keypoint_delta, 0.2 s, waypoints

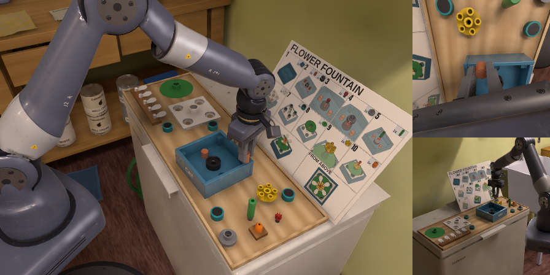R 104 622 632, 0 100 0, -68 -1 -74, 19. Base. Camera 746, 0 67 75, 100 0 0

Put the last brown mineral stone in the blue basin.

R460519523496501497503501505 B500500500
